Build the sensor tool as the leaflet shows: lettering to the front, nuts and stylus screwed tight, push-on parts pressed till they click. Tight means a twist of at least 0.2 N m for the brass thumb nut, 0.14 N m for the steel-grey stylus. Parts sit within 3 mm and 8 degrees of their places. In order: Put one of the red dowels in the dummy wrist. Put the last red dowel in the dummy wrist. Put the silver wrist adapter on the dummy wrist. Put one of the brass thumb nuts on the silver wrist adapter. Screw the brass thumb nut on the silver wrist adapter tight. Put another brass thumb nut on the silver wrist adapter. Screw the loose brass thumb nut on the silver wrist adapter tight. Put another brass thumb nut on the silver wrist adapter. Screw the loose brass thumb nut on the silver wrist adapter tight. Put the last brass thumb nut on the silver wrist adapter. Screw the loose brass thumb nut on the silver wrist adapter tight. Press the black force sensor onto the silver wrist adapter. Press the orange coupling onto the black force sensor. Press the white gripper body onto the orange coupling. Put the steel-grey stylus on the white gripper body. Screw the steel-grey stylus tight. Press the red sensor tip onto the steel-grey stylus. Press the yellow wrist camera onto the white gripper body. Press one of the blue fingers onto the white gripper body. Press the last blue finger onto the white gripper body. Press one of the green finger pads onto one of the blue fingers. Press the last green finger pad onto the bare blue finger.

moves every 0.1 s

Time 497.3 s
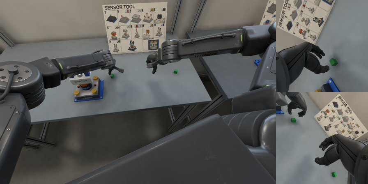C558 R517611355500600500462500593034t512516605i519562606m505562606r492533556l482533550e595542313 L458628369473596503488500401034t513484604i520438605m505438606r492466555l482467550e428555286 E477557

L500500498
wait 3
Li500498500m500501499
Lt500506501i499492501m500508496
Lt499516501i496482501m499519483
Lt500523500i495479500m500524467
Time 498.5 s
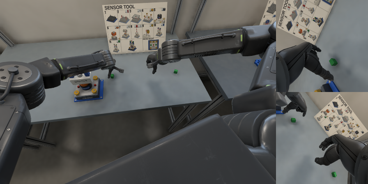C558 R517611355500600500462500593034t512516605i519562606m505562606r492533556l482533550e595542313 L458628369473596503488500401060t513509603i513411604m505463564r492466555l482467550e428556286 E477557

Lt500501500
L500501499t500490501i500506502
L500504499t500484501i500511502m500500499
L499507499i500511501e502512499
L499509498t500489500i500512500e501515498
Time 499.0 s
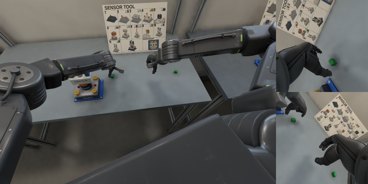C558 R517611355500600500462500593034t512516605i519562606m505562606r492533556l482533550e595542313 L459630369473596503487500401042t513497605i513421606m505463563r492466555l482467550e428557286 E477557

L498509498501500501500t500489500i500510500e501518499
L499510498t500493500i500512500e502516498
L499512498i500501500e503518498
L500516498t500491499i500506500m500500499r500500499e505521497
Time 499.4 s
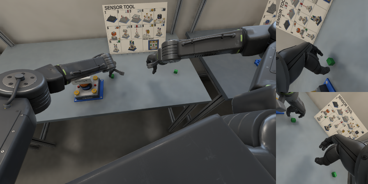C558 R518611355500600500462500593034t512516605i519562606m505562606r492533556l482533550e595542313 L458633369472596504487500401028t513488605i513432606m505463562r492466555l482467550e428562285 E477557

L500518499t500498500i500503500m501500500r500500501e506524496
L499518499t500499500m501500500e506523496
L499515498t500498500i500504499m500500501r500500501
Lt500501500i500502500
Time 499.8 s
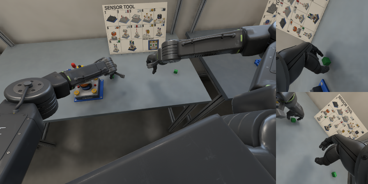C558 R517611355500600500462500593034t512516605i519562606m505562606r492533556l482533550e595542313 L458638369472596504487500401023t513484604i513435606m506463562r492466556l482467550e429568284 E477557

Lm499500500
hold
hold
Lt500498500i500503500
L499499499500501500500t500495500i499506500e502505499
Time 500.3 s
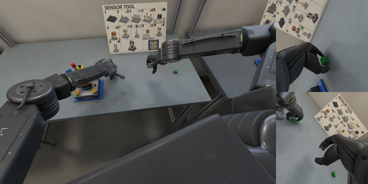C558 R517611355500600500462500593034t512516605i519562606m505562606r492533556l482533550e595542313 L458640369472596504487500401022t513485604i513437606m505463562r492466556l482467550e430569284 E477557

L500499499500500500500e502507498
Lt500496500i500506500e502509498
Lt500496500i500507500
Li501507500
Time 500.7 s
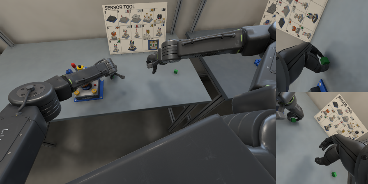C558 R517611355500600500462500593034t512516605i519562606m505562606r492533556l482533550e595542313 L458640369472596504487500401013t513480604i513444606m505463562r492466556l482467550e430571283 E477557

Lt500496500i501507500e501505498
L499499498t500499500i500503499
Lt501493498i501508497m500500499r500500499
Lt501487496i502513495m500500497r500500497l501500498
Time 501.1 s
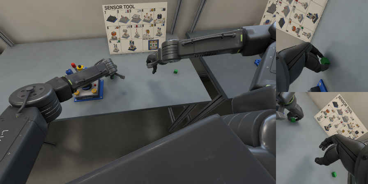C558 R517611355500600500462500593034t512516605i519562606m505562606r492533556l482533550e595542313 L458640369472596504487500401011t513479605i513447606m505463562r492466556l482467550e429572283 E477557

Lt501484496i502515495
Li502514495
L499498499m500500497r500500498l500500498
L495490501r500500498
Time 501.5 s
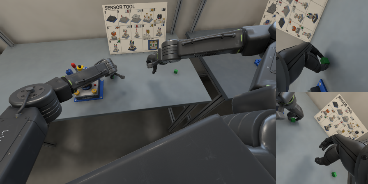C558 R517611355500600500462500593034t512516605i519562606m505562606r492533556l482533550e595542313 L458640369472596504487500401009t513478604i513449605m505463560r492466553l482467548e429572283 E477557

L489479503t502485496r500500498l500500498
L477467507500498499500m500500497r500500498l500500498
L464458510500496499500
L455452510500495499500r500500498l500499498
